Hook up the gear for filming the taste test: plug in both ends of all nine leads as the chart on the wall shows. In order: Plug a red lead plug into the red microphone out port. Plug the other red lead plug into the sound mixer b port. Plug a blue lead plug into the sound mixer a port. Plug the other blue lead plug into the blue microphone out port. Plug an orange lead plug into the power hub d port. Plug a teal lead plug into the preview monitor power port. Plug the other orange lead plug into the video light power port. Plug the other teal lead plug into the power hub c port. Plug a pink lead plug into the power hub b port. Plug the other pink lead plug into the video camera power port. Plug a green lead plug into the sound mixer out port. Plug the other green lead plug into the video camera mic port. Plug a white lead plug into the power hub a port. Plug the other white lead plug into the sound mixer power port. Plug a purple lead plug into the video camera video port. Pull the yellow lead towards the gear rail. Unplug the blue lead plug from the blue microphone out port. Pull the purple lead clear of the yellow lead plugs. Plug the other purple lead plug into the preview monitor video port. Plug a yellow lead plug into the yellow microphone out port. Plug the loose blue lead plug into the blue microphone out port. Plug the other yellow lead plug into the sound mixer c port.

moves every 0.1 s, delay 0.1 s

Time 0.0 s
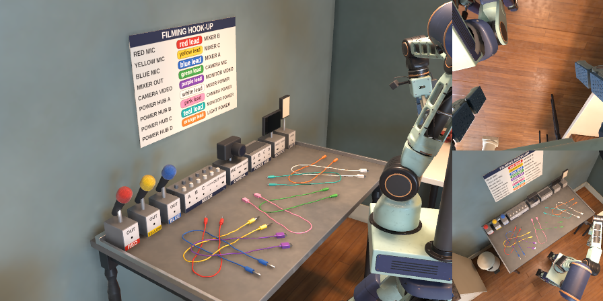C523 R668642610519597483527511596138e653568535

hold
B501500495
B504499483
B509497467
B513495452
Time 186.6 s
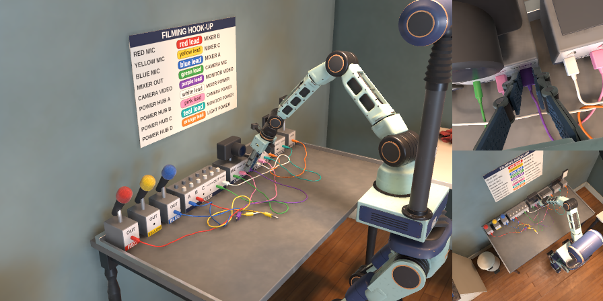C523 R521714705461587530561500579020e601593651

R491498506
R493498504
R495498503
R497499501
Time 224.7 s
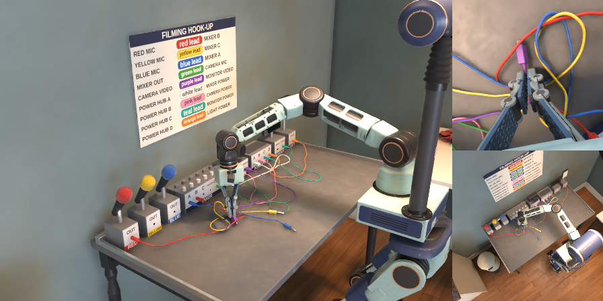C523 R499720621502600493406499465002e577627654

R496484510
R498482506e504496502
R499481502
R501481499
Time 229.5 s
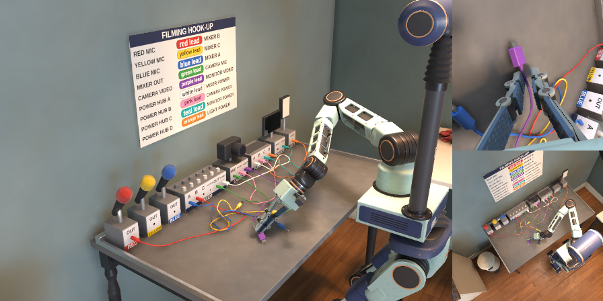C523 R525720591432571480437430467014e607637678

R506484499499495486500
R504486496498494484500
R502489496497495484500
R499490497497496485500e495453470
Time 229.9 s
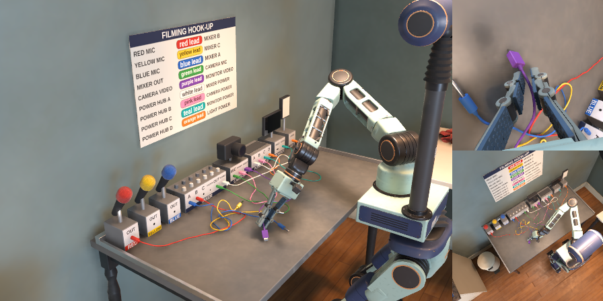C523 R528715590451583474425444463014e606610668

R497491496497496485500e493483485
R497494495496496483500e489511501
R499496493496496481500e484524506
R499496492494496478500e476532504
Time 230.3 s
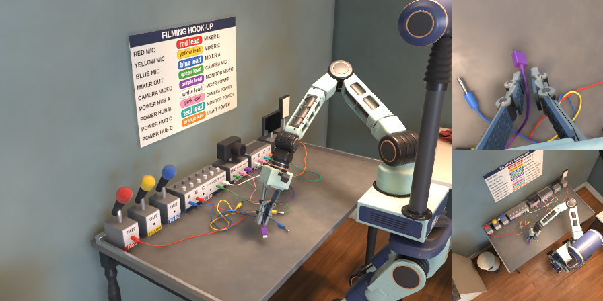C523 R526711588474591468416462462014e602610665

R498498491493497475500e469536500
R497500491493498475500e465537495
R497502491493499476500e466534490
R498503494494500482500
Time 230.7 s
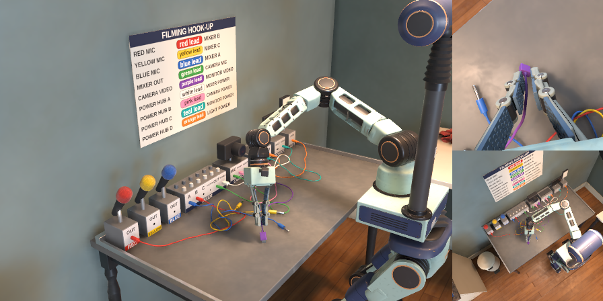C523 R525711585508590457408490462014e588625663

R499503496496500488500
hold
hold
hold
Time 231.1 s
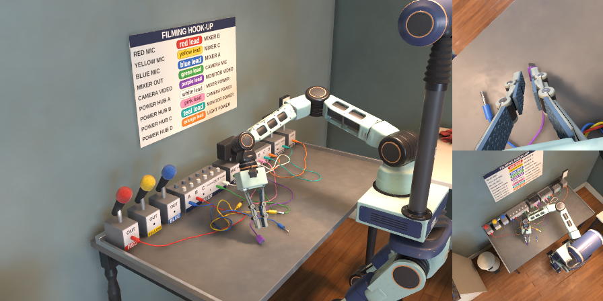C523 R524712584518587454408499462014e583630661

hold
hold
hold
R498501501502500502500
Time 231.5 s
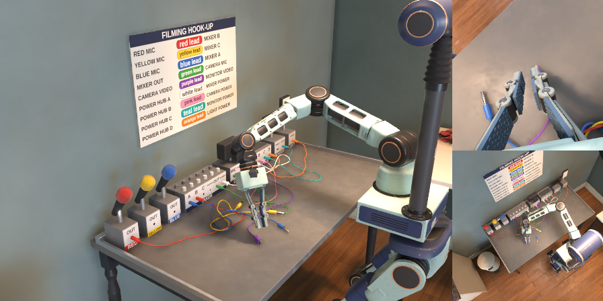C523 R524712584517587454408498462014e584630661

R497501502504499505500
R496502504508499510500
R495503506511499514500
R494504506512500516500
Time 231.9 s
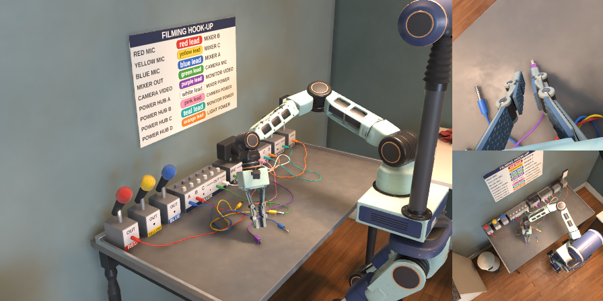C523 R523713586506593464409490460014e586622660

R493507506513500516500
R493510506512501516500e504471485
R492512505511501515500e501476484
R493516503508501511500e496484484
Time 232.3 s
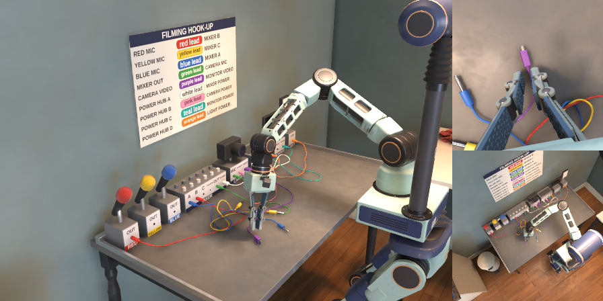C523 R519717588483597482412477458014e588609654

R494518500505501507500
R496515499
R497509499
R498504500
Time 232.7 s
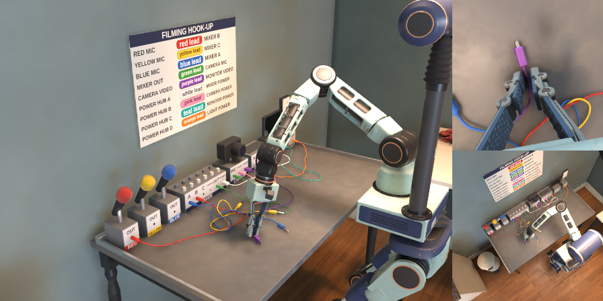C523 R517723588477596486413473458014e584608650

R500502500
hold
hold
R500501500500500500487
hold
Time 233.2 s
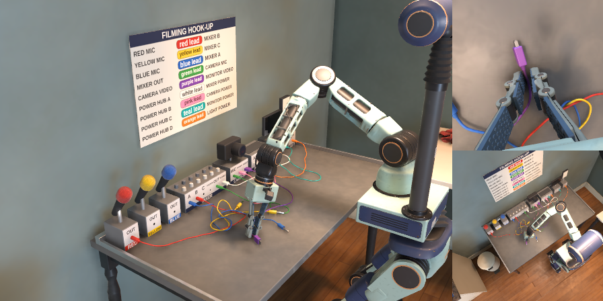C523 R517723588477596486414473458013e584608650

hold
hold
hold
hold
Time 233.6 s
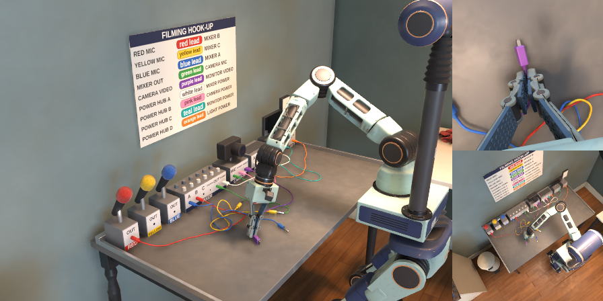C523 R517723588477596486414473458003e584608650

R500496500500502499500
R500493499501505498500
R499488498502510496500
R498485497503516494500
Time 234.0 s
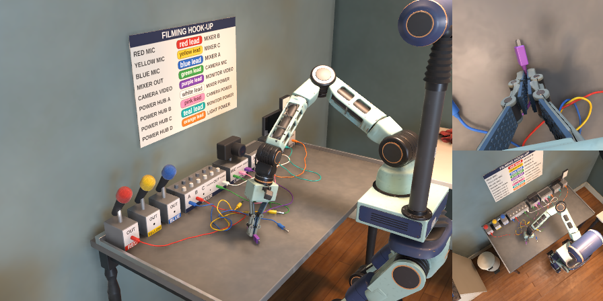C523 R517721588478597488411475462002e584606648

R497486496503520492500
R497489495502523491500
R496491496502524489500e486503484
R496493497501524488500
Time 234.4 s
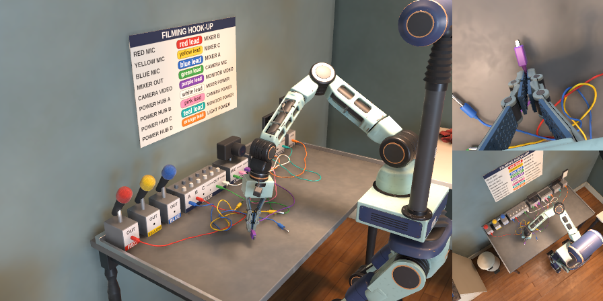C523 R516715586488599497401488492002e579604639

R496496497500525488500
R496497497499525487500
R496497497497524487500
R496498498496525487500
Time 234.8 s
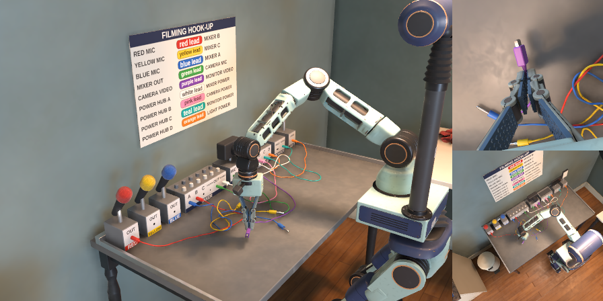C523 R514713584506600497404507529002e573609635

R496498498494525487500
R496499498493524487500e492521507
R497500500491524488500
R498501501490524489500
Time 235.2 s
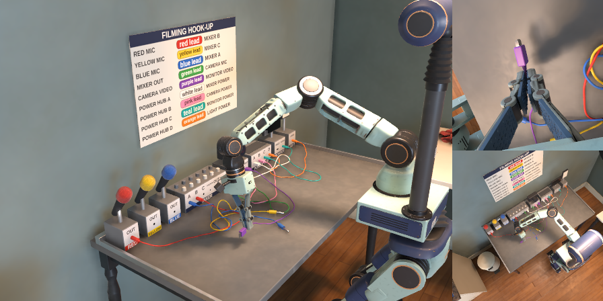C523 R513713584521596482424528559002e569617637

R498501501488524489500
R499501501487523489500
R500500501486523491500
R501500501485523492500
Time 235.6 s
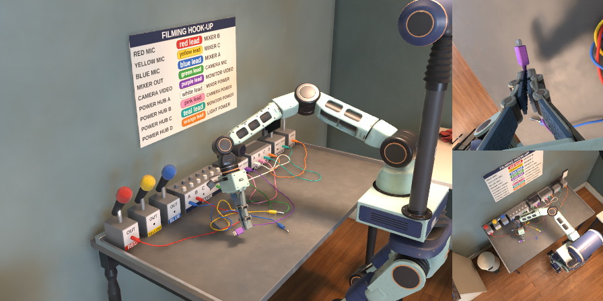C523 R512713584525586456455550574002e572624646

R502501501484524494500e522518536
R503502502484525495500
R504502502485525497500
R505502502486525499500
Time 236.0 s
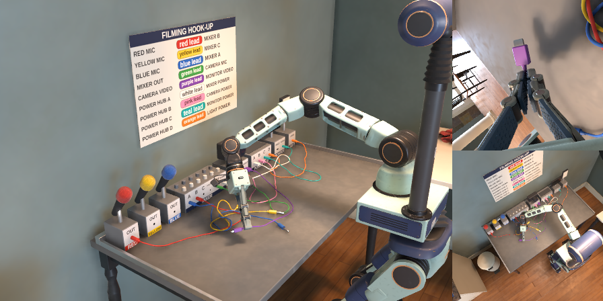C523 R513714585511572431487570570002e583631661

R506502502488526500500
R506502502489527501500
R506502501491527502500
R506503501492527502500
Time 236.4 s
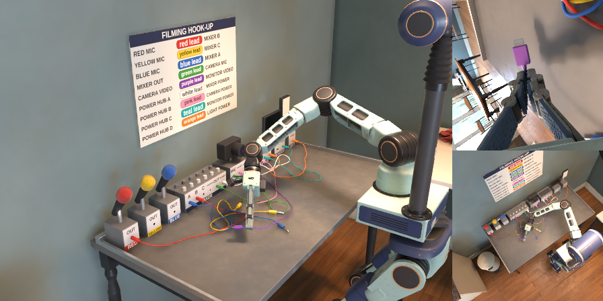C523 R516715586481558421512581557002e601634675

R507503501493527502500
R507504502494526502500
R506507503496519500500
R504511503497510497500
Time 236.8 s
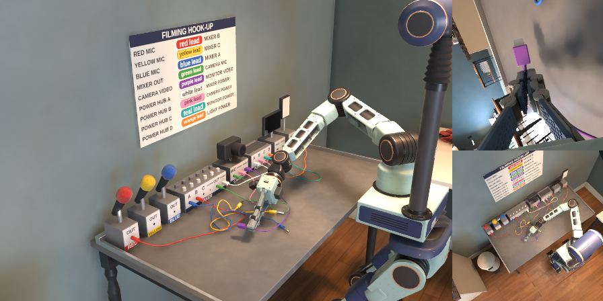C523 R519716586449550429528587541002e615639682

R500512502500495495500
R497509502503484494500
R497506502503483495500
R499503501502489497500
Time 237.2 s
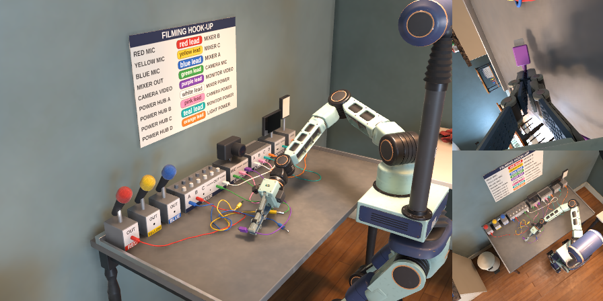C523 R519721587460553425531584544002e608637679

R500501500502495499500e493499497
hold
R500500500500500500500
hold
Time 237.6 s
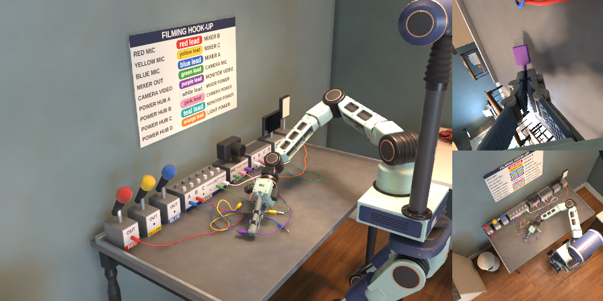C523 R518721587466556424529583548002e606637678

hold
hold
R500502500500500500510
R500503500
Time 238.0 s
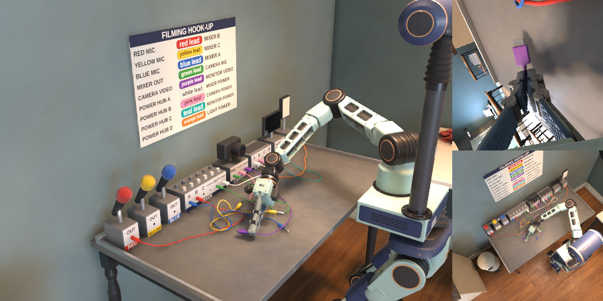C523 R518721587466555424529583547003e606638678

hold
hold
R501496503501500500500
R502491506503501500500
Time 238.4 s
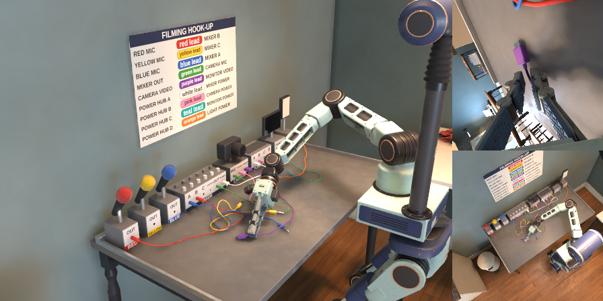C523 R518722587467555424529583548013e606637678

R501486507509503499500
R499485507515504498500
R497486503520504497500
R496488500523504498500
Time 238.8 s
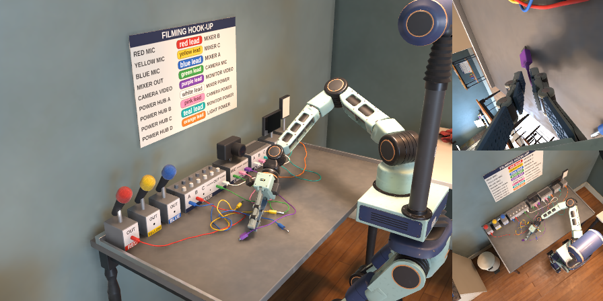C523 R519716590465567435533574559013e603614668

R495491498525504499500
R494493498525503500500
R494494497522502502500
R494495497519501502500
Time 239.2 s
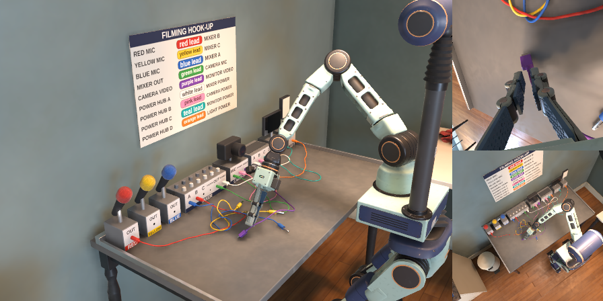C523 R516713589462586464537549579013e595586635

R495497498518500502500
R495498498516500502500
R497499498514500502500
R497500499513499502500
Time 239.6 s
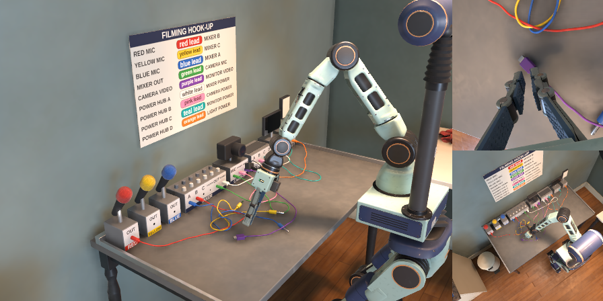C523 R514711588459590485536530588013e593577608

R497500498513499502500
R497501498513499503500
R497501497514499503500
R496502498514498503500
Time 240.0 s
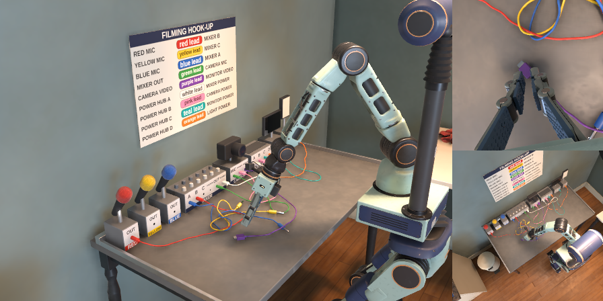C523 R513711587456590501534516593013e594577584

R496502498513498503500
R497502499511499503500
R498501499508499502500
hold
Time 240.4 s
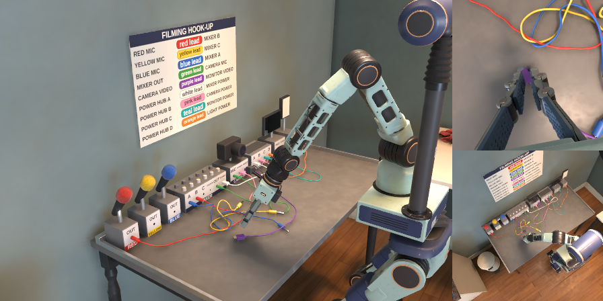C523 R512712586452587514531501595013e596581566

R499500500502500501500
hold
R501501499500500500500
hold
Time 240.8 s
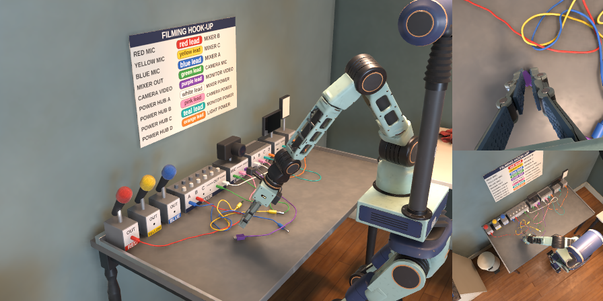C523 R511712585451586516531499595013e597582563

hold
R499498500499497497525
R499495500498493493500
R497494501498489491500
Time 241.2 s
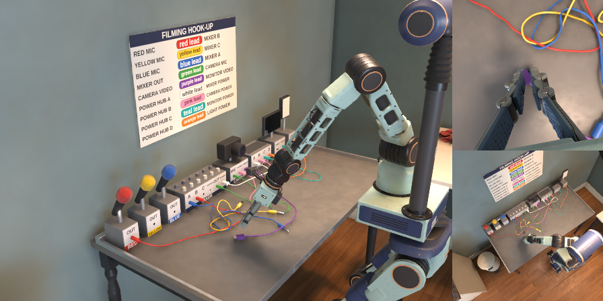C523 R511711585453587514528499596018e595579571

R497495500497487489500
R496496499497486488500e489499549
R496497500497483496500e495499537
R498502499498479511500
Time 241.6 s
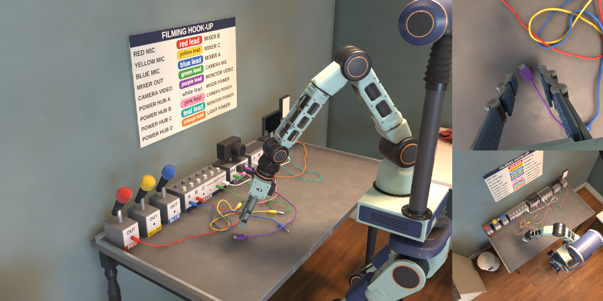C523 R509709586465594504508499600038e592578590

R501507500498481516500
R501512499498489510500
R500512500499495504500
R500507499
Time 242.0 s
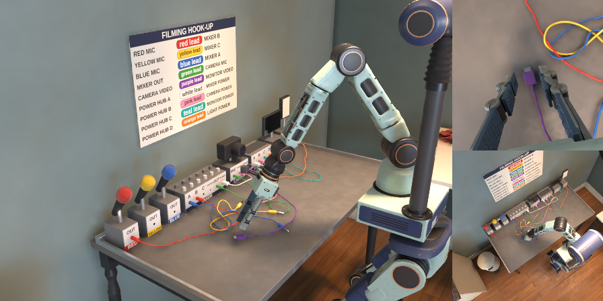C523 R509712586451587492486501599038e590579596

hold
hold
hold
R500504500500499500500
R499509500
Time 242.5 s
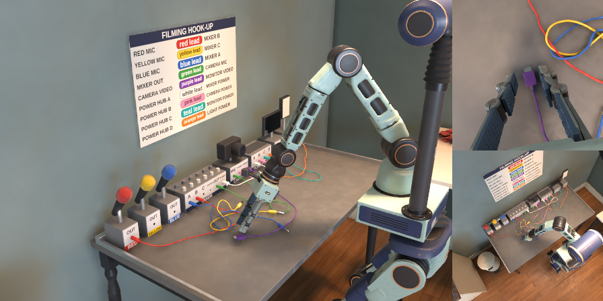C523 R509713586450586492485501599038e590579597

R499517501501499500500
R499521500
R500519500
R500512500500499501500
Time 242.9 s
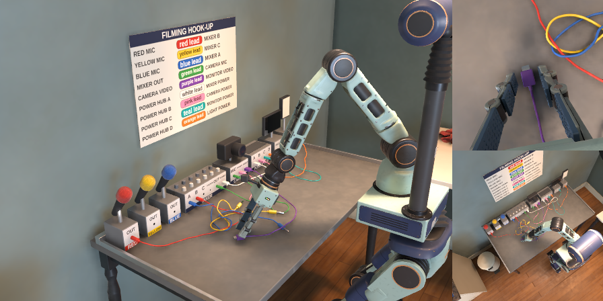C523 R509721586450586492484500599038e584584595

R500506500
R500502500500500500500
hold
hold
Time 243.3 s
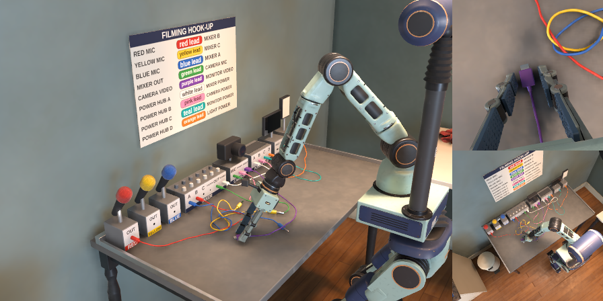C523 R509723586450586491483500599038e583584595

R500501500500500500490
R500501500500500500490
R500501501500500500490
R500500501500500500472
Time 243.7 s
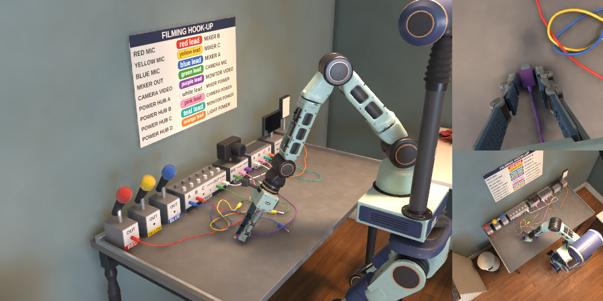C523 R509723585450586491482500598028e583585596

hold
R500499500
R500492502
R502484505500501500500
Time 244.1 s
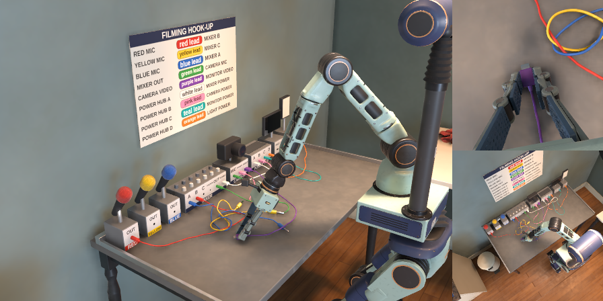C523 R509722586450586491483500598020e584584596

R507474516501503499500
R510466529502504499500
R514465541502506497500
R517471548503507496500
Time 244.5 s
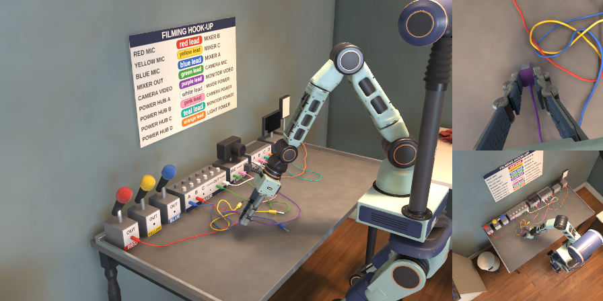C523 R513709597451587496489498599020e596575602

R518476552504508495500
R519480554505508494500
R519485556505508494500
R519490557505509494500
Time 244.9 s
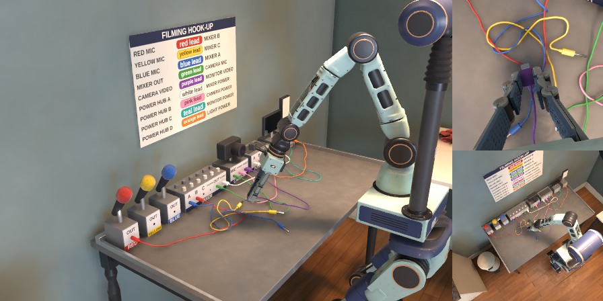C523 R522700621458590507500492600020e608570609

R519494557505509494500
R519496557505509495500
R520498558504509495500
R520500559503509496500
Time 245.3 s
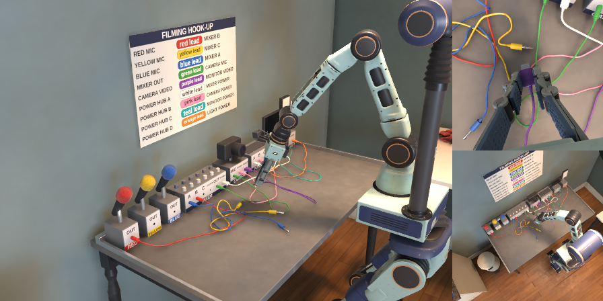C523 R531698645467593518512485598020e610570613

R520502558502509497500
R520502558502509498500
R520503559501508499500
R520503559500508501500
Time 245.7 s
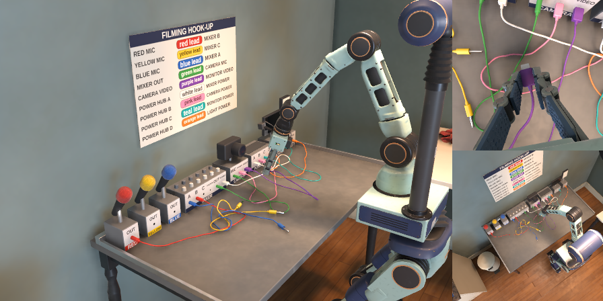C523 R539699671473593523524483596020e611572622

R521503558499508502500
R521503559499508503500
R521504558499508505500
R521505558499508506500
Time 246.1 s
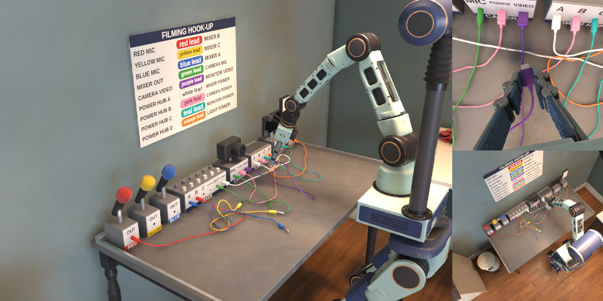C523 R549700697472593525536487592020e616576636

R521506558499508507500
R521507558499507507500
R521509557499507507500
R521511557499508508500
